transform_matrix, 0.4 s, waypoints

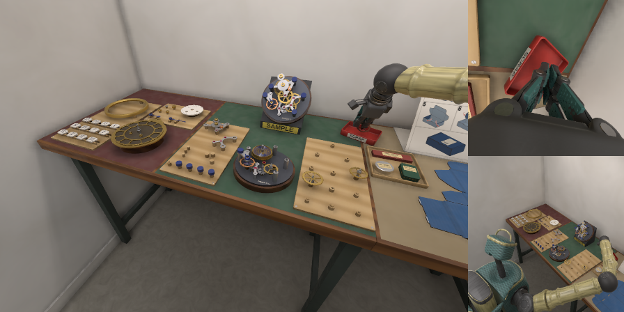R 938 -353 57, 49 -9 -87, 86 -14 50, 3. Base. Camera 136 14 453, 78 14 -61, 17 -99 0
matrix: 0.168 0.856 0.489 0.938 0.986 -0.142 -0.090 -0.353 -0.007 0.497 -0.867 0.057; gripper: 0.003
base: 0.000 0.000 0.000

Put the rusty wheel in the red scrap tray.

matrix: 0.168 0.856 0.489 0.937 0.986 -0.142 -0.090 -0.353 -0.007 0.497 -0.868 0.046; gripper: 0.000
